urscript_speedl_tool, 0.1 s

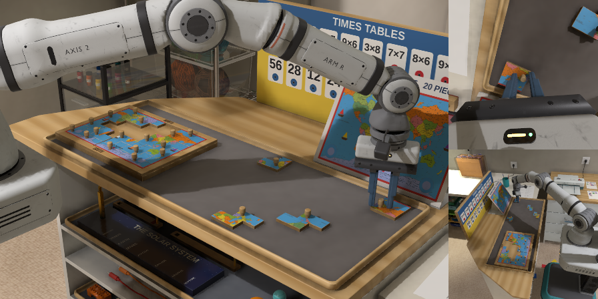R 297 639 1086, -1 100 0, -96 -1 27, 22. Base. Camera 667, 0 44 90, 100 0 0

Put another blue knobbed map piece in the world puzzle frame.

speedl(in_tool([0.000, 0.000, 0.000, 0.00, 0.00, 0.00]), a=5)
rq_move(240)
set_base([0.000, 0.000, 0.00])
